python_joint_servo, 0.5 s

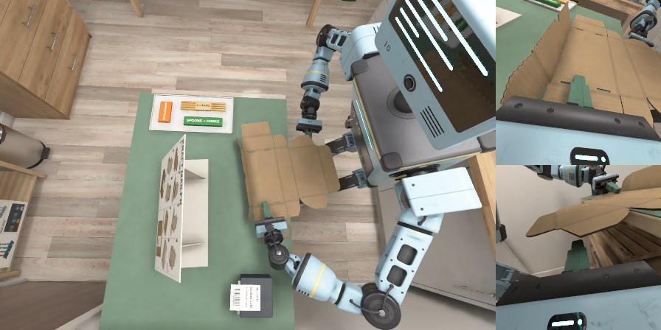R joints 21 59 -62 126 -2 19 -160, 224 -68 815, 26 96 -4, 97 -26 1, 0. L joints 87 60 -85 96 -33 48 -94, 476 179 866, 1 -91 -41, -100 -1 -1, 0. Torso joints 415. Base. Camera 607 261 1770, -9 -27 -96, -99 15 5
right.servo_j([0.359, 1.032, -1.080, 2.203, -0.030, 0.327, -2.794])
right.gripper.move(0.000)
left.servo_j([1.512, 1.045, -1.485, 1.674, -0.581, 0.831, -1.640])
left.gripper.move(0.000)
torso.move(0.415)
base.move(0.000, 0.000, 0.000)

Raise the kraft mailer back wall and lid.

right.servo_j([0.655, 1.087, -1.203, 2.393, -0.323, 0.181, -2.307])
left.servo_j([1.518, 1.029, -1.512, 1.667, -0.620, 0.821, -1.619])
torso.move(0.414)
